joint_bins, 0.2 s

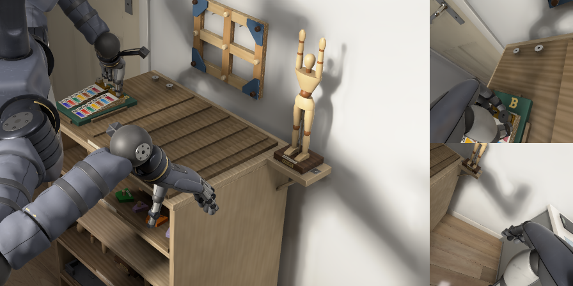R joints 107 108 -83 137 -83 73 -169, 341 -360 257, 0 0 -100, 94 34 0, 96, tips 15 -12 123, 21 106 124, 4 106 125, -13 107 122, -28 104 102. L joints -5 115 -34 131 48 -66 135, 323 516 76, 0 0 -100, -22 -97 0, 10, tips 15 -29 125, 15 -64 126, 6 -43 74, -10 -40 66, -21 -39 59. Torso joints 644. Base. Camera 126 -1453 1109, 21 82 -53, 97 -23 4

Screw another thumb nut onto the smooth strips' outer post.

128 128 128 128 128 128 128 255 128 128 128 128 128 128 128 128 128 128 128 128 128 128 128 128 128 129 128 128 128 128 0 128 127 127 128 130 128 128 128 128 128 128 128 128 128 128 128 128 128 128
